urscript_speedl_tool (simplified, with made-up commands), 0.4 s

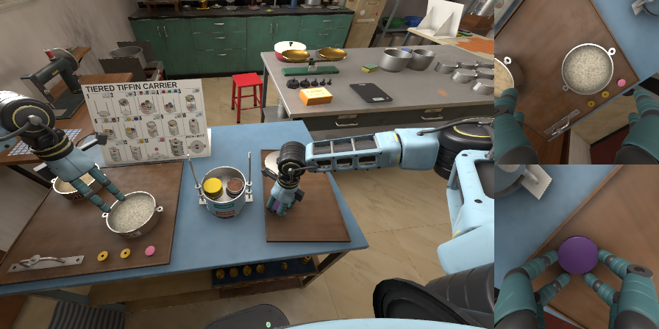R 116 559 315, 2 100 -2, 68 0 73, 52, tips 19 -32 130, 19 36 131, -19 18 128, -19 -18 128. L -385 406 278, 0 100 0, 84 0 -55, 112, tips 19 82 121, 19 -84 120, -19 -84 120, -19 84 120. Base. Head -15 48. Camera 581, 0 75 67, 100 0 0

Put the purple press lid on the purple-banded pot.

right: speedl(in_tool([0.000, -0.001, -0.034, 0.00, 0.00, 0.00]), a=5)
right: rq_move(170)
right: set_thumb([0.000, 0.000, 0.000])
right: set_index([0.000, 0.000, 0.000])
right: set_middle([0.000, 0.000, 0.000])
right: set_ring([0.000, 0.000, 0.003])
left: speedl(in_tool([0.000, 0.000, 0.000, 0.00, 0.00, 0.00]), a=5)
left: rq_move(0)
left: set_thumb([0.000, 0.000, 0.000])
left: set_index([0.000, 0.000, 0.000])
left: set_middle([0.000, 0.000, 0.000])
left: set_ring([0.000, 0.000, 0.000])
set_base([0.000, 0.000, 0.000])
set_head([0.00, 0.00])
